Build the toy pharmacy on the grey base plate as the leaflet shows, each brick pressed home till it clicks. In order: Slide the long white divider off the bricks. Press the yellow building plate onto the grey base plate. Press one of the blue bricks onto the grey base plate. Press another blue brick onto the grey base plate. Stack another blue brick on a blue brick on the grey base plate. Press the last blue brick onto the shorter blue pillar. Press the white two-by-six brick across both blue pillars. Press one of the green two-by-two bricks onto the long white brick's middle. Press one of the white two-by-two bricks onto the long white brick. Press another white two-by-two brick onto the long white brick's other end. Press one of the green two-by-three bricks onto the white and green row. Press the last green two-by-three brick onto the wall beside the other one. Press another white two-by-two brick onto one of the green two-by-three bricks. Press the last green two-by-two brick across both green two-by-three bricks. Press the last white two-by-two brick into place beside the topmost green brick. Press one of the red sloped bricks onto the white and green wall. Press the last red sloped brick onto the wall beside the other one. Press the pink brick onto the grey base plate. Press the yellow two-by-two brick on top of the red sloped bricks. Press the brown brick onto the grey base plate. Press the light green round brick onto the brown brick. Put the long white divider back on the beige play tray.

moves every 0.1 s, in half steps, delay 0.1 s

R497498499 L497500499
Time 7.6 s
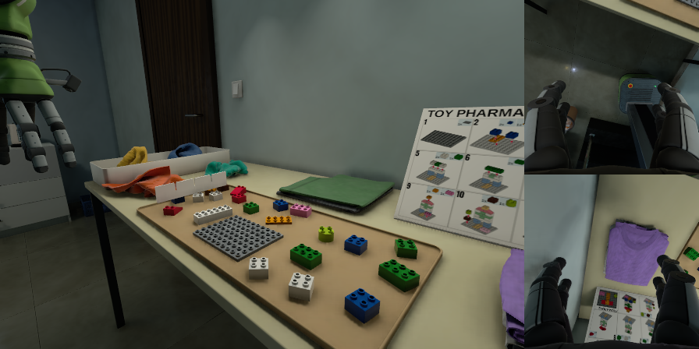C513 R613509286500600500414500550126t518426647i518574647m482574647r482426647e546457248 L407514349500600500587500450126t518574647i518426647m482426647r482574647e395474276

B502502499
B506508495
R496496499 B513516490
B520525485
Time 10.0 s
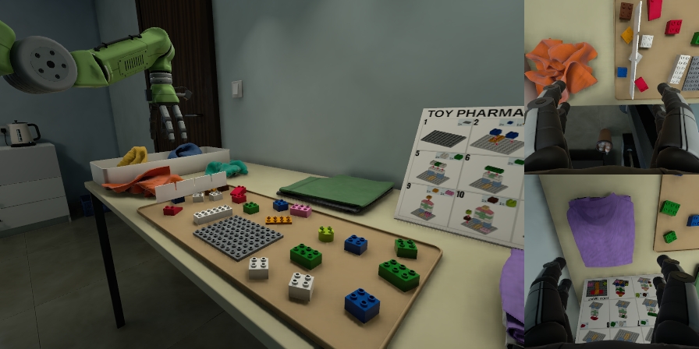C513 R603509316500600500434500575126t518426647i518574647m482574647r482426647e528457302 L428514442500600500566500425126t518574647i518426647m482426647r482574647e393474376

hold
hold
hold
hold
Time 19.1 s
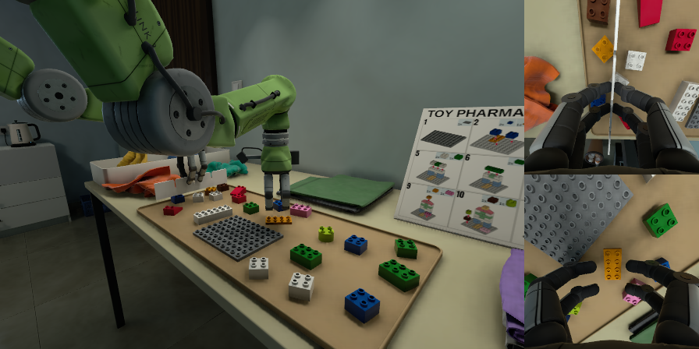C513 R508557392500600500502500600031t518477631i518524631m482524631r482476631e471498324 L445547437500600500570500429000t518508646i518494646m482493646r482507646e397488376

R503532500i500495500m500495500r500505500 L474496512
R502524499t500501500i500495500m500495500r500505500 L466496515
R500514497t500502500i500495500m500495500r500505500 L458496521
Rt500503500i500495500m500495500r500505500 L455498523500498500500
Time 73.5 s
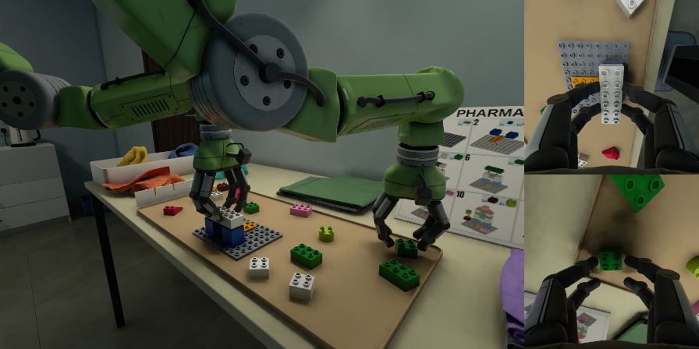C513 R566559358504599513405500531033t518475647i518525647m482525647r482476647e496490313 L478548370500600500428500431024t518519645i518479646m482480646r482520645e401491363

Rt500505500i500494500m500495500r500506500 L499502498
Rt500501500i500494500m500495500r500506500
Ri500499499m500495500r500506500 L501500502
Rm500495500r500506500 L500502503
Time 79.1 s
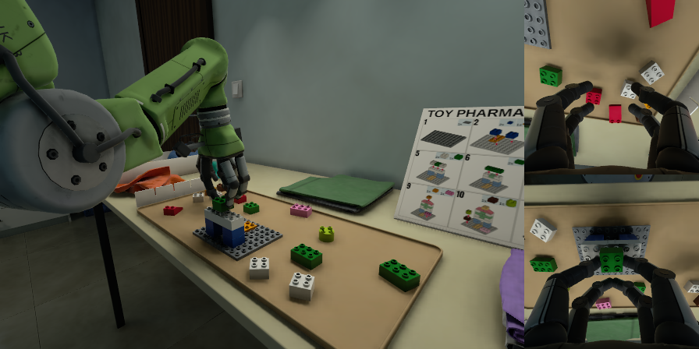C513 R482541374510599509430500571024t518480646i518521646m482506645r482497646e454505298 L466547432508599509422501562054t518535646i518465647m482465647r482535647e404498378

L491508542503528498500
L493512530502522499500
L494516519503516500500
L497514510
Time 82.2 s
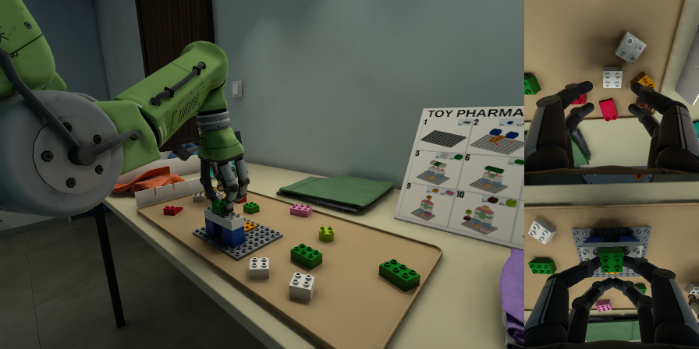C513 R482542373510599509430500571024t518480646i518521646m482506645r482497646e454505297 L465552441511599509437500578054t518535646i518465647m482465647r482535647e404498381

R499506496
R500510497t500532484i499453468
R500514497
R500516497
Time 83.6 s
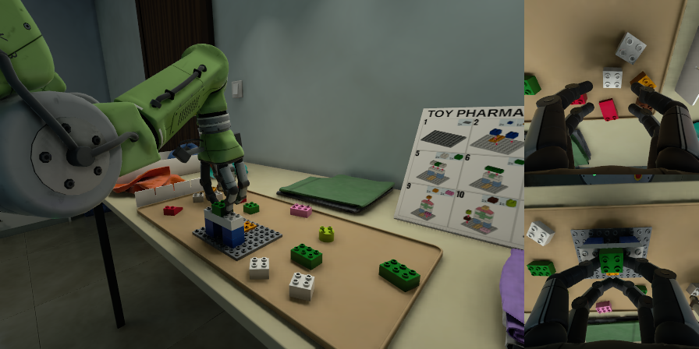C513 R482543373509599509430500572027t518479646i518522646m482508646r482496647e454505297 L465552441511599509437500578054t518535646i518465647m482465647r482535647e404499381

Rt500499500m500501499r500499499
R499496498t500498500i500501499m500501499r500498499
R499488498t500490501i500508500m500512500r500488500
R500480497502498499500t501485500i500516500m500523500r500477500
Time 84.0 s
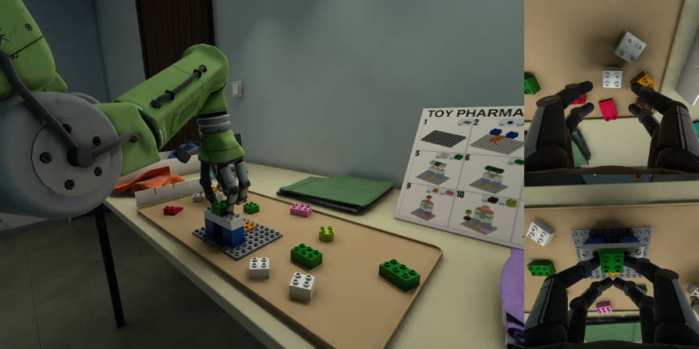C513 R482543373510599509430500572032t518476646i518524646m482510646r482493646e454505297 L465552441511599509437500578054t518535646i518465647m482465647r482535647e404499381

R504470489500492500500t501486501m500523501r500474501
R510466480500486500500t500494500i500508500r500481500
R515474469500478500500t500499500i500501500
R519486461500470500500t500503500i500497501m500503500
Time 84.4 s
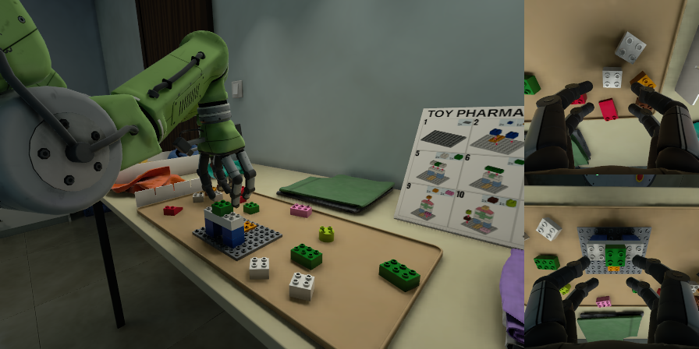C513 R483537371509599511425500566060t518462647i518538646m482533647r482467647e454504296 L465552441511599509437500578054t518535646i518465647m482465647r482535647e404499381

R523494453500466500500t500503500
R524500452500464500500
R526504451500462500500i500499500
R524510452499462498500
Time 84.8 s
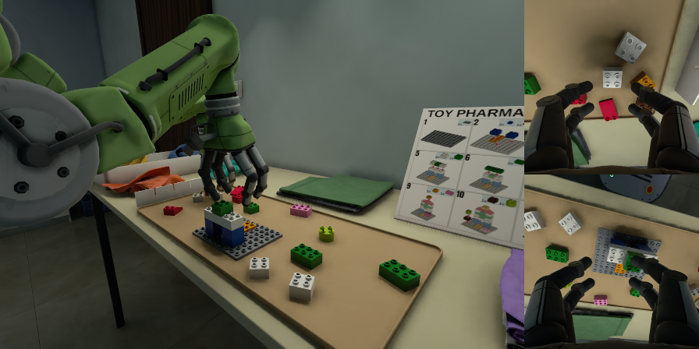C513 R488536361506599513411499546054t518465647i518535647m482535647r482465647e452504289 L465552441511599509437500578054t518535646i518465647m482465647r482535647e404499381

R526518454499462498500
R524526452499464498500
R526534454500466500500
R522540456500468500500
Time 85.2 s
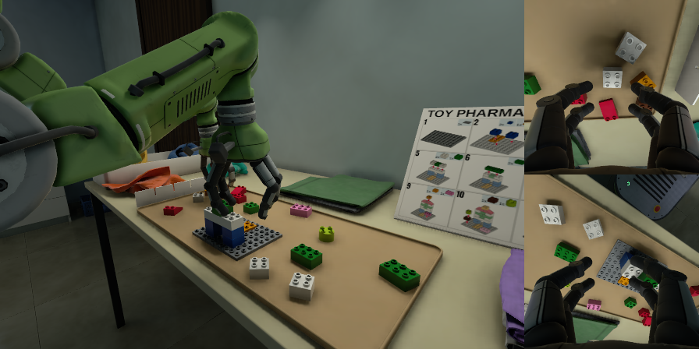C513 R493541352503599514402500521054t518465647i518535647m482535647r482465647e448504284 L465552441511599509437500578054t518535646i518465647m482465647r482535647e404498381

R518542464499472498500
R513542473499480498500
R507534485500488500500
R503524490502494499500
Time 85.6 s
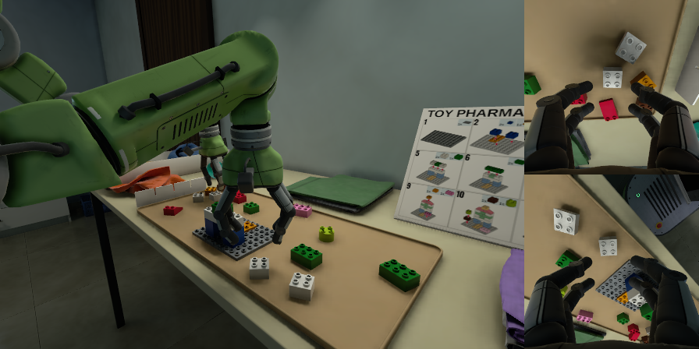C513 R497549345500599514400499503054t518465647i518535647m482535647r482465647e445504282 L465552441511599509437500578054t518535646i518465647m482465647r482535647e404498381

hold
hold
hold
hold
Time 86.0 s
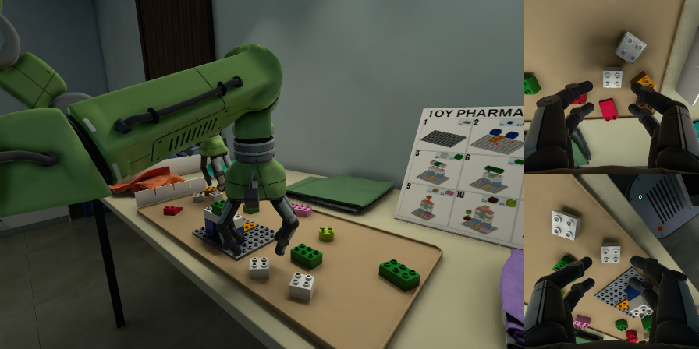C513 R497551345500599514400500501054t518465647i518535647m482535647r482465647e445505281 L465552441511599509437500578054t518535646i518465647m482465647r482535647e404498381

R500514500t500505500i500495500m500495500r500505500
R503528500500502500500
R502530499t500505500i500495500m500495500r500505500
R502524499t500505500i500495500m500495500r500505500
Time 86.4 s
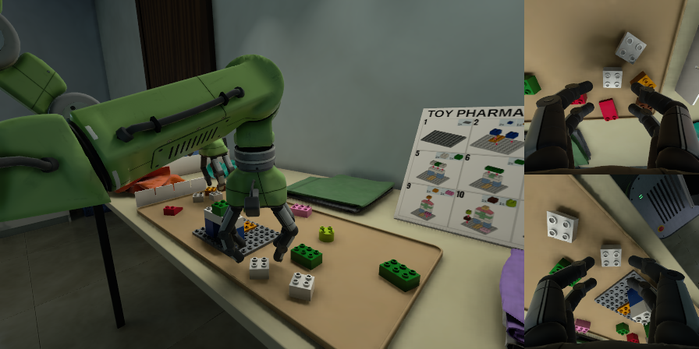C513 R498556345500599514400500502045t518470647i518531647m482530647r482469647e444505281 L465552441511599509437500578054t518535646i518465647m482465647r482535647e404498381

R499518498t500505500i500495500m500495500r500505500
R499512498t500505500i500495500m500495500r500505500
Rt500505500i500495500m500495500r500505500
Rt500505500i500495500m500495500r500505500
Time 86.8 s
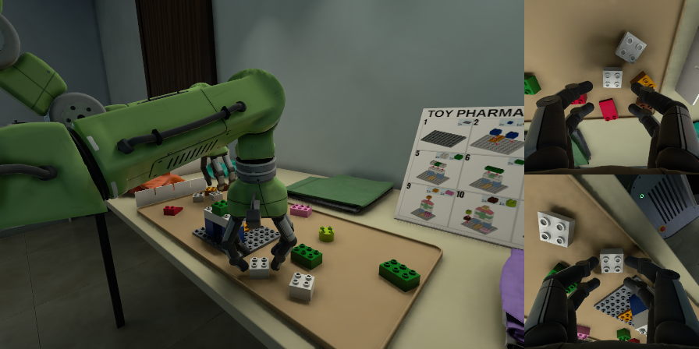C513 R498559345500599514400500502033t518476647i518525647m482525647r482475647e444505281 L465552441511599509437500578054t518535646i518465647m482465647r482535647e404498381

Rt500505500i500495500m500495500r500505500
Rt500501500i500499500m500495500r500505500
Rm500495500r500505500
Rm500495500r500505500
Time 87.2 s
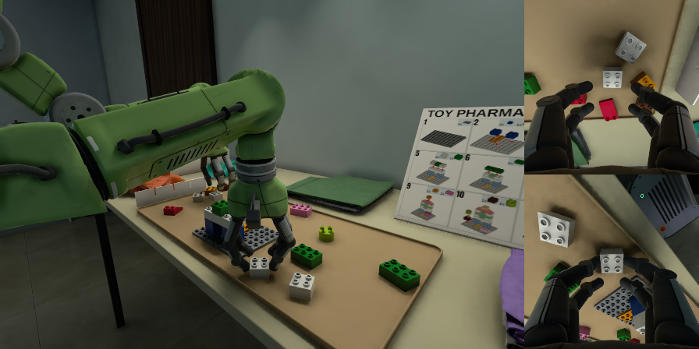C513 R498559345500599514400500502030t518478647i518524647m482519647r482481647e444505281 L465552441511599509437500578054t518535646i518465647m482465647r482535647e404498381

Rm500495500r500505500
Rm500495500r500505500
Rm500495500r500505500
Rm500495500r500505500
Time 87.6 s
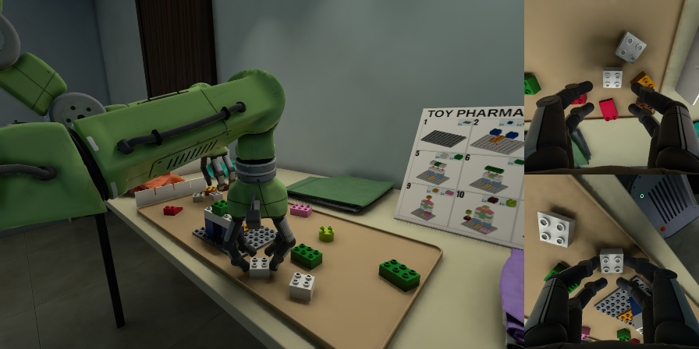C513 R498559345500599514400500502030t518478647i518524647m482513647r482487647e444505281 L465552441511599509437500578054t518535646i518465647m482465647r482535647e404498381

Rm500495500r500505500
Rm500495500r500505500
Rm500495500r500506500
Rt500507498i500490497m500492496r500508496
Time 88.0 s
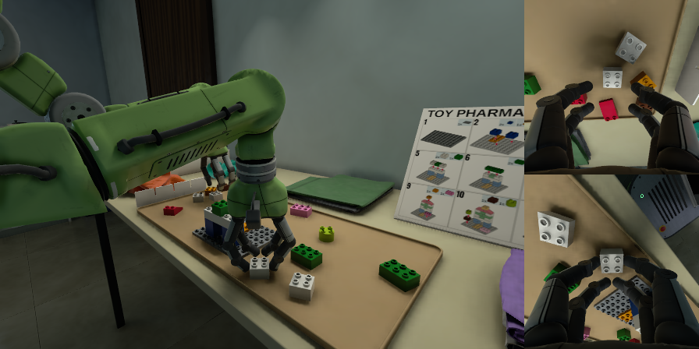C513 R498559345500599514400500502030t518478647i518524647m482507647r482492647e444505281 L465552441511599509437500578054t518535646i518465647m482465647r482535647e404498381

Rt500520492i500471488m500475485r500525485
Rt500531484i500456475m500462470r500538470
Rt500534481i500453470m500459466r500541466
R499498498t500534481i500453470m500459466
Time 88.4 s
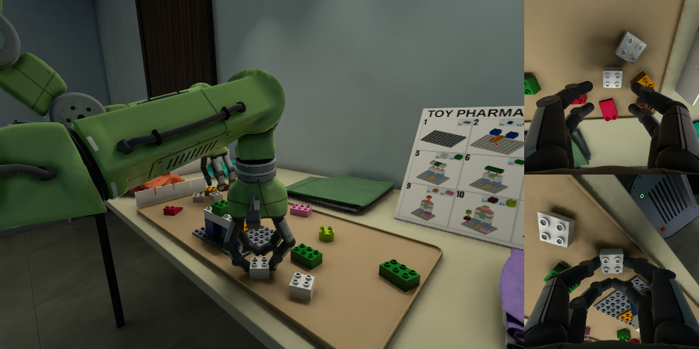C513 R498559345500599514400500502025t518481646i518521646m482505645r482495645e444505281 L465552441511599509437500578054t518535646i518465647m482465647r482535647e404498381

R497490500
R497478500
R493458508500494500500
R486442515500488500500
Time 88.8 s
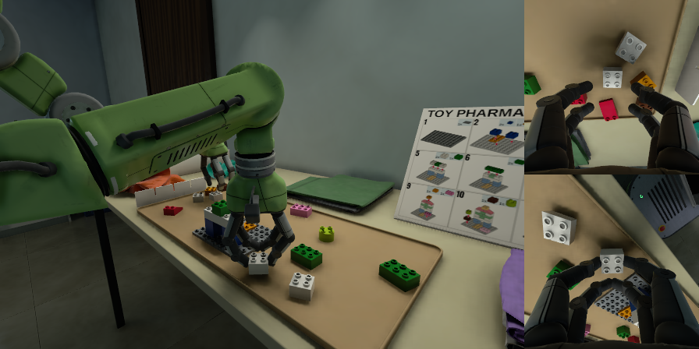C513 R497554345500599514400500500024t518481646i518521646m482504645r482495645e445505281 L465552441511599509437500578054t518535646i518465647m482465647r482535647e404498381

R474428529500480500500
R464426542498472501500
R456436552498466501500
R454450556500464500500
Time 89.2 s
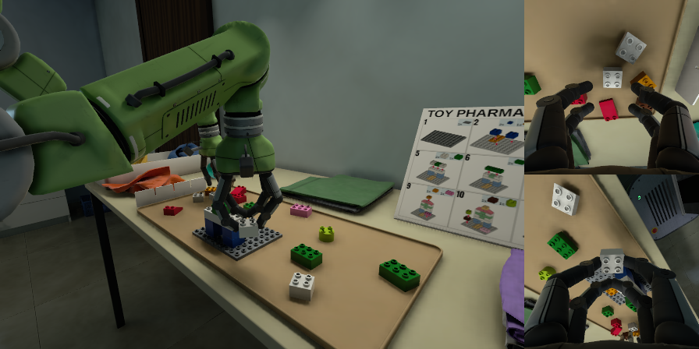C513 R491540353498599513402500482024t518481646i518521646m482504645r482495645e449503286 L465552441511599509437500578054t518535646i518465647m482465647r482535647e404498381

R452462556500462500500
R452472556501462502500
R453482557501462502500
R454490556501462502500
